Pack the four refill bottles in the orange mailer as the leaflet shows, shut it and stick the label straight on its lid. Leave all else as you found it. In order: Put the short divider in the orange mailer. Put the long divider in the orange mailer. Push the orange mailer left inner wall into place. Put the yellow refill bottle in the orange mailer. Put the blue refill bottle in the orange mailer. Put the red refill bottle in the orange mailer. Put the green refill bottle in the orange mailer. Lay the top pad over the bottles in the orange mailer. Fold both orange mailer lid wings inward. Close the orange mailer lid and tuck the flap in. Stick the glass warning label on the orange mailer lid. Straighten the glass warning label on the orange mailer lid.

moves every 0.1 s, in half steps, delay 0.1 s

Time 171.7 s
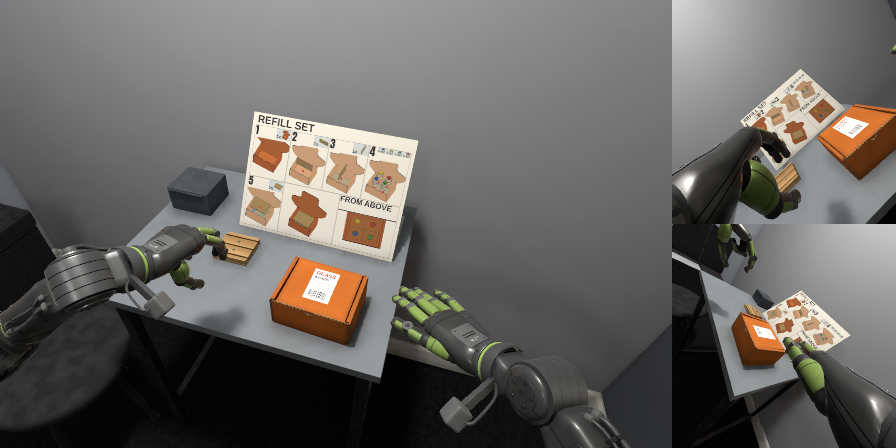C541 R542642337489596527460471587029t556604574i527643597m504653602r483642601l460623585e574605231 L448628371521591536454542422045t515483624i524423625m506423625r490459566l479461559e367643340

hold
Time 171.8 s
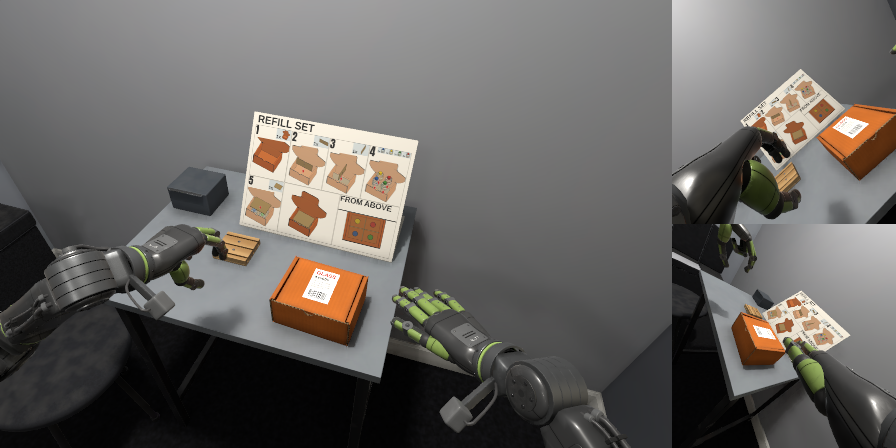C541 R542642337489596527460471587029t556604574i527643597m504653602r483642601l460623585e574605231 L448628371521591536454542422045t515483624i524423625m506423625r490459566l479461559e367643340

done
